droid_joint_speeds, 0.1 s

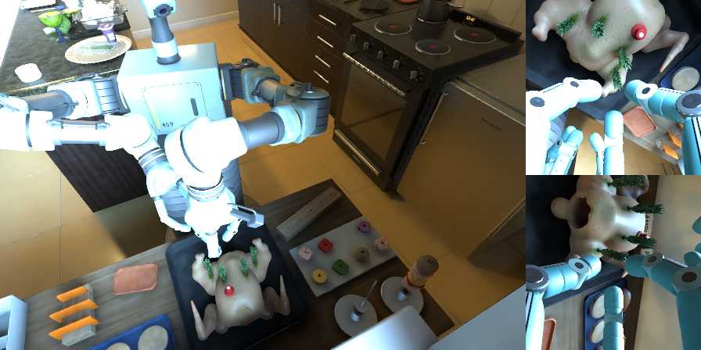R joints 118 21 -108 133 -151 73 -67, 474 40 169, 64 43 -64, 76 -22 62, 26, tips 0 -21 146, 18 10 147, -18 11 146. L joints 107 20 -84 74 -125 128 8, 565 96 216, 5 -4 -100, 100 -5 6, 25, tips 0 20 146, 18 -10 147, -18 -10 147. Torso joints 289. Base. Camera 883 160 739, -67 7 -74, 15 99 -4

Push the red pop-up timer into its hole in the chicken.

done
